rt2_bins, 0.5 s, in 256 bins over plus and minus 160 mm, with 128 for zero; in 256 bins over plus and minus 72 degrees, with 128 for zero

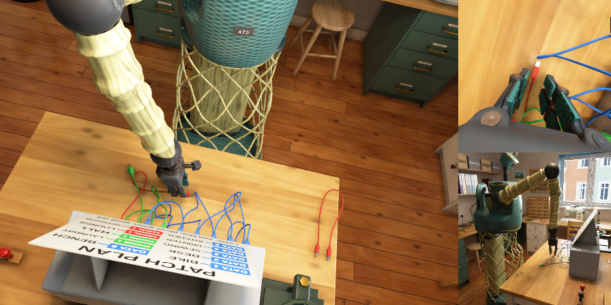R 546 -169 61, 2 16 -99, 99 -13 0, 30. Base. Camera 1023 -143 1146, -49 11 -86, 2 99 12

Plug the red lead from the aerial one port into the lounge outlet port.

0 127 125 98 123 129 129 200 128 128 128
